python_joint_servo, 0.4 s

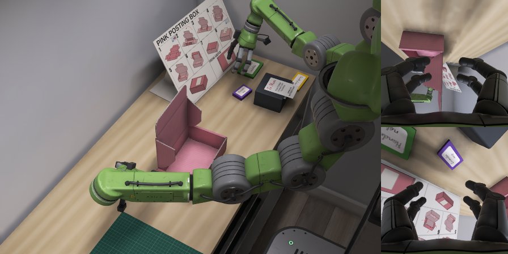R joints 26 8 51 40 62 -120 -108, 569 -337 126, 18 31 -93, -59 79 15, 82, tips 18 -49 147, 18 49 146, -18 49 147, -18 -49 147. L joints 31 21 36 35 93 -134 -144, 567 295 151, 13 -70 -71, 98 18 1, 50, tips 18 33 132, 18 -33 132, -18 -33 132, -18 33 132. Torso joints 787. Base. Camera 13 943 1287, 34 -58 -74, -86 -51 0
right.servo_j([0.460, 0.138, 0.886, 0.703, 1.083, -2.092, -1.884])
right.gripper.move(0.082)
right.move_thumb(0.018, -0.049, 0.147)
right.move_index(0.018, 0.049, 0.146)
right.move_middle(-0.018, 0.049, 0.147)
right.move_ring(-0.018, -0.049, 0.147)
left.servo_j([0.543, 0.365, 0.631, 0.611, 1.628, -2.337, -2.515])
left.gripper.move(0.050)
left.move_thumb(0.018, 0.033, 0.132)
left.move_index(0.018, -0.033, 0.132)
left.move_middle(-0.018, -0.033, 0.132)
left.move_ring(-0.018, 0.033, 0.132)
torso.move(0.787)
base.move(0.000, 0.000, 0.000)

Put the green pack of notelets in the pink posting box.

right.servo_j([0.488, 0.226, 0.838, 0.642, 0.897, -2.045, -1.703])
right.gripper.move(0.092)
right.move_thumb(0.018, -0.053, 0.146)
right.move_index(0.018, 0.052, 0.146)
right.move_middle(-0.018, 0.052, 0.147)
right.move_ring(-0.018, -0.052, 0.147)
left.move_thumb(0.018, 0.032, 0.131)
left.move_index(0.018, -0.033, 0.131)
left.move_middle(-0.018, -0.034, 0.133)
